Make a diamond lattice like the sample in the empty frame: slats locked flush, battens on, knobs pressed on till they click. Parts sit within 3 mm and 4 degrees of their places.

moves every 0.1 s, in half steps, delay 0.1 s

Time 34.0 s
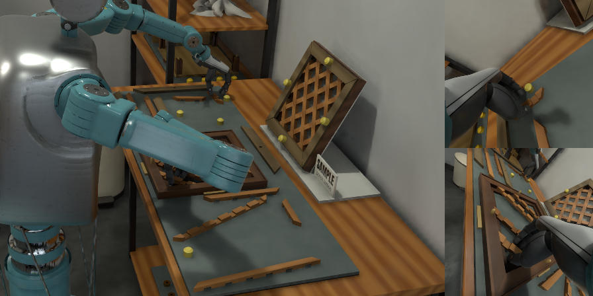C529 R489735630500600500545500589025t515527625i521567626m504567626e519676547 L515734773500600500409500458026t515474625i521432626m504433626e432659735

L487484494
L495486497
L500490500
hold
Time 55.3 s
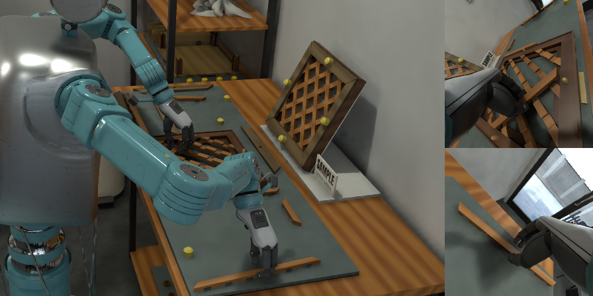C529 R542735540500600500540500408025t515527624i522567625m504567625e499665503 L488732665500600500411500546011t514467624i521441625m504441625e428666736

R500510500t500504500m500495500 L495504502
Rt500504500i500495500m500495500 L495502502
Rt500504500i500495500m500495500 L495502502
Ri500495500m500494500 L496504503
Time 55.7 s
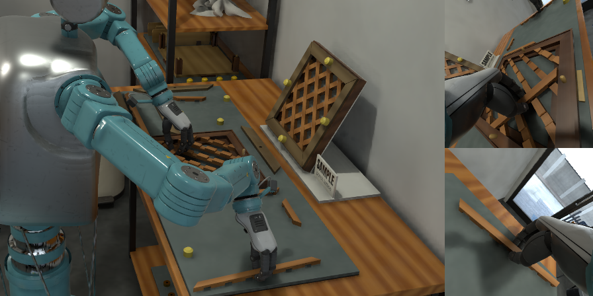C529 R542737541500600500540500408015t515531624i522561625m504561626e500666503 L487733665500600500411500546011t514467624i521441625m504441625e428666736

Rt500499500i500494500m500500499 L499506502
Rt500505499i499498499m500498499 L500508500
Rt501511497i499496498m500497498 L500508500
Rt501516495i499494497m500495498 L500506500
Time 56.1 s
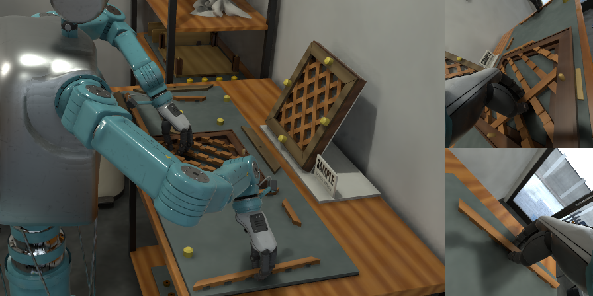C529 R542737541500600500540500408013t515531625i521559626m504559625e500666503 L487735665500600500411500546011t514467624i521441625m504441626e427667736

Rt501513496 L500506500t500490497i500506498m501504498
Rt501513496i500491497m500494498 L500506500t500497499i500502499m500501499
Lt500501500i500499500m500499500
L500502500t500501500i500498500
Lt500501500i500498500m500498500
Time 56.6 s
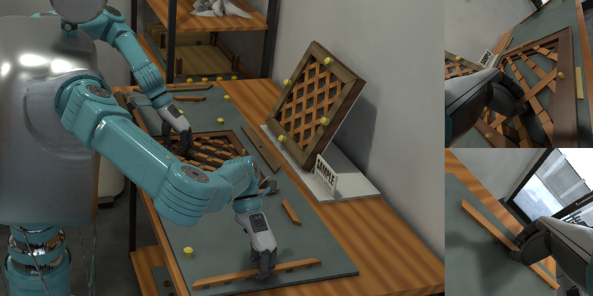C529 R542737541500600500540500408011t515533624i521559625m504559625e500666503 L487735665500600500411501546013t514468624i521440625m504440625e427668736

Lt500502500i500498500m500497500
Lt500505500i500494500m500493500
Lt501504500m500495500
hold
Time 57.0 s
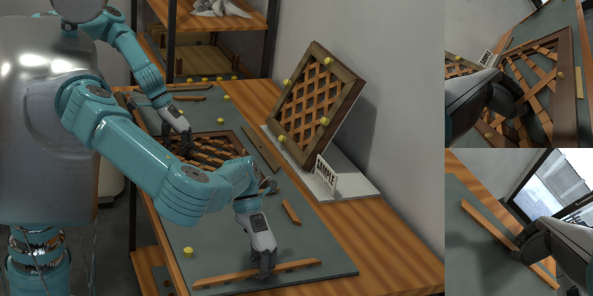C529 R542737541500600500540500408011t516533624i522559625m504558625e500666503 L487736665500600500411500546024t514473624i521434625m504434625e427668736

Li500499500
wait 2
R500478500 L500476500
R500454500 L501454503m500499500
R500442504500496500500e496476494 L501442516500490500500
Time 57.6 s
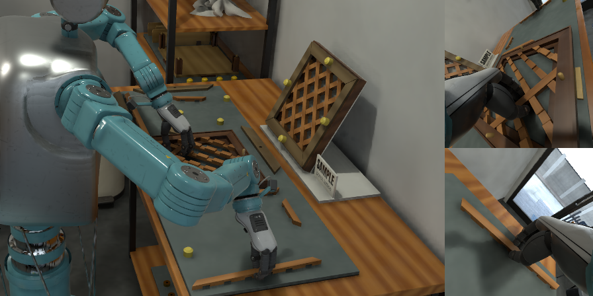C529 R542736541500600500540500408011t515533624i522559625m504559626e499666503 L487734665500600500411500546025t515473624i521433625m504433625e427667736

R499444515500488500500 L502446537500476500500
R501458540500466500500 L504466571500456500500
R501478567500444500500 L506488598500440500500
R501490580498432499500 L507498610499432502500e449498513
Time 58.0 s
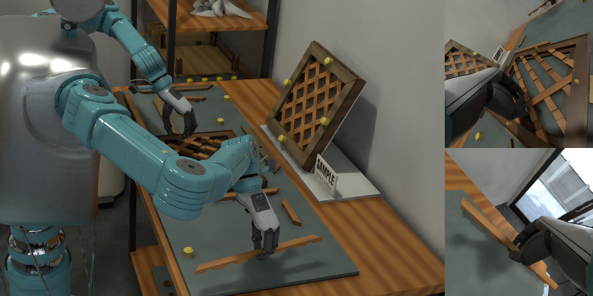C529 R542724544500600500551500414011t515533624i522559625m504559626e499662502 L488723673501600500405501530025t515473624i521433625m504432625e421662739

R500498582500430500500 L509500611502430501500e462494510
R499500580500430500500 L509500611502428501500e470496508
R496500578500430500500 L508500613500428500500e476498504
R493500579500432500500 L506500612500430500500e483498503
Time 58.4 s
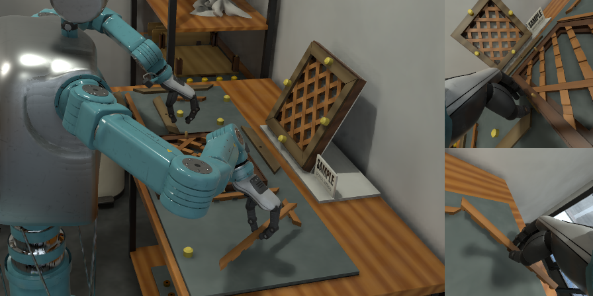C529 R542723562500600500586500449011t515533624i522559625m504559626e502663505 L489723697500600500402500479026t515473624i521433625m504432625e412661741

R493500579502432501500 L507500610502430501500e496500500
R491500578502430501500 L509500611502430501500e503502499
R489500574502430501500 L509500611502430501500e509498500
R487500574502432501500 L506502612502430501500
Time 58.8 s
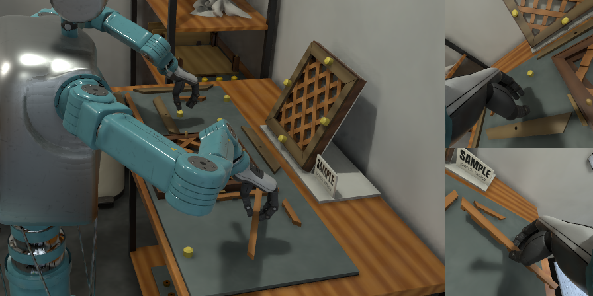C529 R540723578500600499600500499011t515533624i522559625m504559626e504663507 L491723721500600499426499433026t515473624i521433625m504432625e410661742

R486500575502432501500e513498515 L509500611502430501500
R484500574501432498500e515494519 L510500609502430501500
R483500572501432498500t500513496i499492497m501494497e518494522 L507500610503430499500
R481500571502430501500 L508506608503432499500
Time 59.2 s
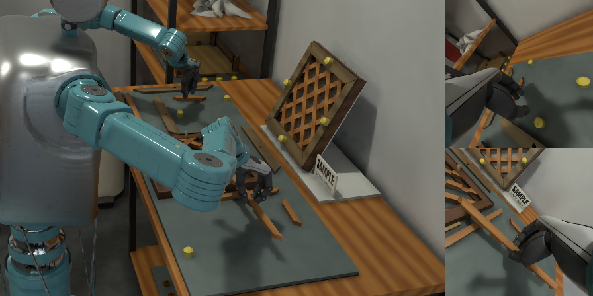C529 R537723594501600499588500548011t515533624i522559625m504559626e507662511 L492723745500600499470499405026t515473624i521433625m504432625e415661741

R479500572501430503500 L508512599502438501500
R477498571502432501500 L504524564500460500500
R478498569502432501500 L502532528502484501500
R474500567500430500500 L502528505502496501500
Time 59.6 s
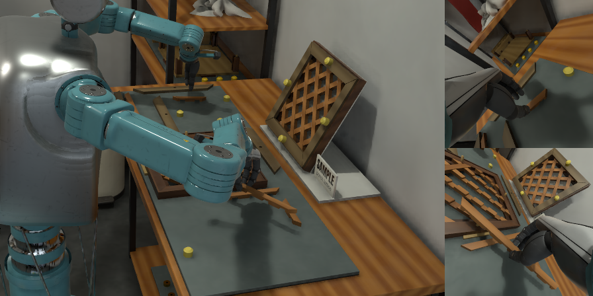C529 R533723610500600500553500585011t515533624i521559625m504558625e512662518 L493726764500600499512499401026t515473624i521433625m504432625e424663738

R471500568500430500500 L503516499
R470500568500432500500e529494569 L501506498
R470498568500432500500e526500575 L500502500
R468500567500430500500e522510579
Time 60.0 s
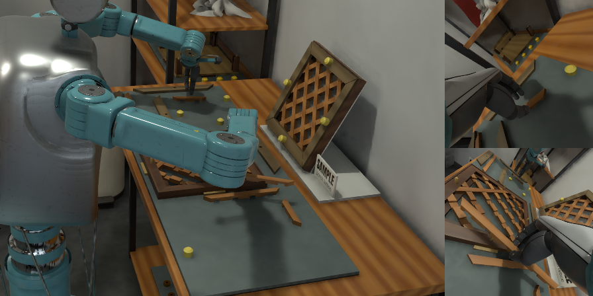C529 R526723626500600499499501600011t515533624i521559625m504558625e520661535 L493730765500600500514500401026t515473624i521433625m504432625e425665737

R464502565502430501500
R462500566502430501500
R460500565501430498500
R459500562501430498500
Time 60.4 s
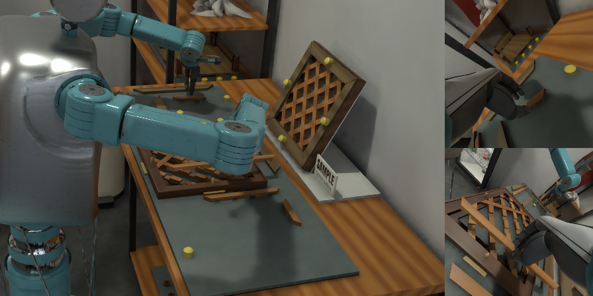C529 R519723638499600500455500589011t515532624i521559625m504558625e522664549 L493730765500600500514500401026t515473624i521433625m504432625e425665737

R458500560500434500500
R464502551500444500500e488504594
R472506540501456498500
R482518524501470498500
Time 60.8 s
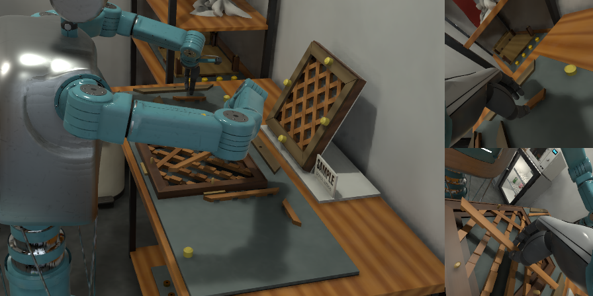C529 R511724651499600500419500559011t515533624i521559625m504558625e520668570 L493730765500600500514500401026t515473624i521433625m504432625e425665737

R489530514500482500500
R497530507500492500500
R498520504
R500512500
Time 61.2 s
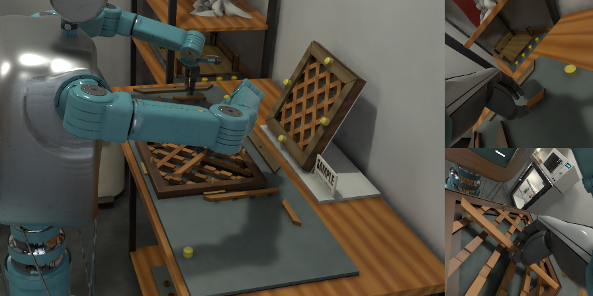C529 R508729655500600500411500545011t515533624i521559625m504558625e518671579 L493730765500600500514500401026t515473624i521433625m504432625e425665737

hold
R500502500
hold
hold
R500504500501496498500 L500516500
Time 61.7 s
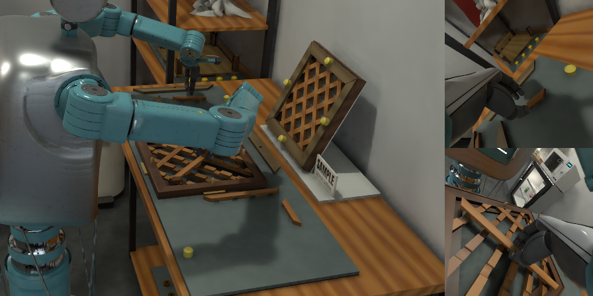C529 R508730655500600500411500545011t515533624i521559625m504558625e518671579 L493730765500600500514500401026t515473624i521433625m504432625e425665737

R500510500501492498500 L500530500
R498512499 L500532500
R500512500500498500500 L500526500t500497500i500503500m500503500
R503508499 L500518500t500495500i500505500m500505500
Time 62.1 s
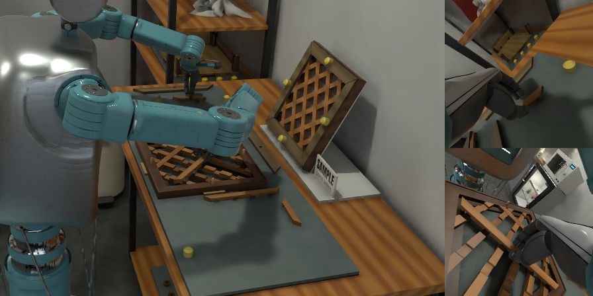C529 R508732655501600501409500542011t515533624i521559625m504558625e517672579 L493734765500600500514500401026t515473624i521433625m504432625e426667737

R506506496 L500510500i500505500m500505500
R507502495 L501504498t500496500i500505500m500505500
R506502496 Lt500496500i500505500m500505500
R504502500 L500500500t500496500i500506500m500505500
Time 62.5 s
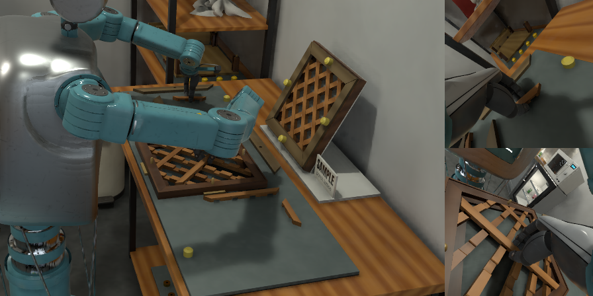C529 R509733654501600501409500542011t515532624i521559625m504558625e517673579 L493737765500600500514500401015t515469624i521439626m504438625e426668736

R503506499 Lt500499499i500502499m500501499
R500506500 Lt501494498i500504498m501501499
R500508500 Lt501488496i499506497m501502498
R500508500 Lt501486495i499508497m500504498
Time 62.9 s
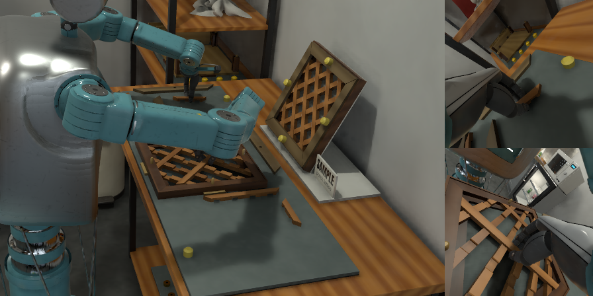C529 R509734654501600501409500542011t515533624i521559625m504558625e517674579 L493737765500600500514500401013t515468624i521441625m504440625e426669736

R500508500t500509497i500495498m500495498 Lt501487496
Rt500503499i500498499m500498499
Rt500499500i500501500m500501500
Rt500499500i500501500m500502500
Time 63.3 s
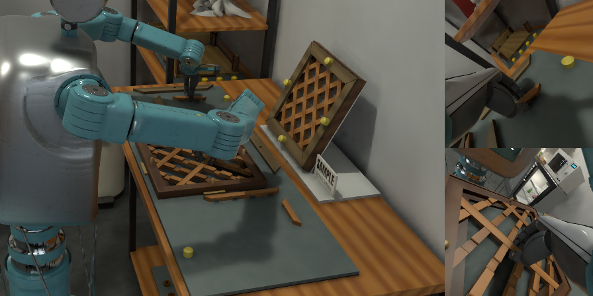C529 R509735654501600501409500542012t515532624i521559625m504559625e517674580 L493737765500600500514500401011t515467624i521441625m504440625e426669736

Rt500499500i500502500m500502500
Rt500498500i500502500m500502500
Rt500495500i500506500m500506500
Rt500496500m500506500
Rt500498500
hold
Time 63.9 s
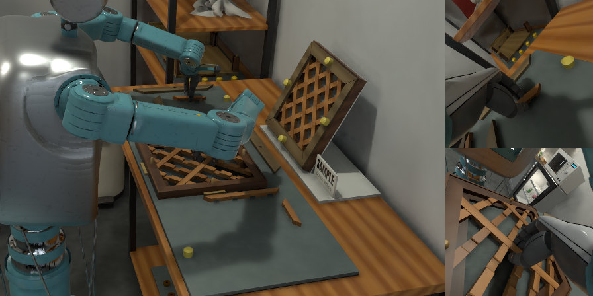C529 R509735654501600501409500542023t515527624i521565625m504565625e517674580 L493737765500600500514500401011t515467624i521441625m504440625e426669736

hold
hold
R500478500 L500478500e496482505
R503454499499502502500i500501500 L501454498
R511442490499512502500e515464478 L501440494500504500500
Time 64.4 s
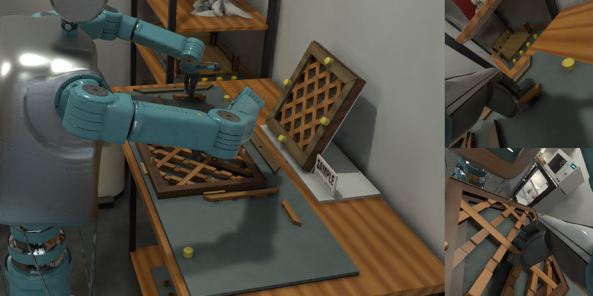C529 R509732654501600501409500542025t515526624i521567625m504567625e517674579 L493734765500600500514500401011t515467624i521441625m504440625e426667737

R521448479499526502500 L503442484500512500500
R537466465500546500500 L511458459500534500500
R549486455500562500500 L517478428500556500500
R555498451500568500500 L514492411500568500500
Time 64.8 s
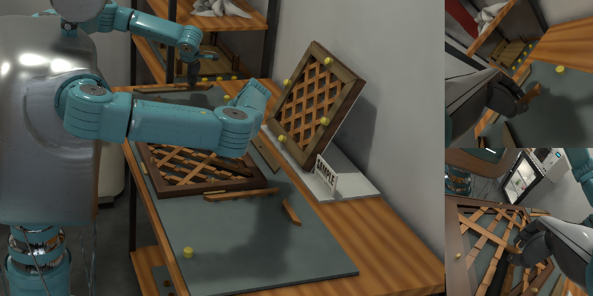C529 R516723647500600500427500568026t515527624i522567625m504567625e521667565 L496724757500600500490500401011t515467624i521441625m504440625e421662739

R555500451500568500500e506482410 L509498407500570500500
R555500451500568500500e501478416 L503502406499570502500e470492508
R556500449502568501500e496478420 L500502404497570501500e472492507
R554500448502570501500 L494500402498568499500e471496506
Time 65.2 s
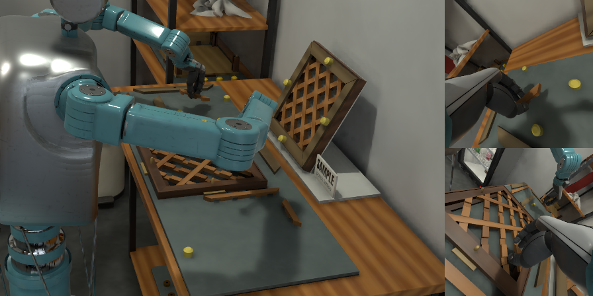C529 R527723638501600500464500593026t515527624i522567625m504567625e522664551 L497723739500600501447501415011t515467624i521441625m504440625e416661741

R554500448500570500500 L489500399498568499500e473498505
R555498451500568500500 L483500396497570501500
R555500451499568502500 L478502394499570502500
R555500451499570502500 L473502391500570500500
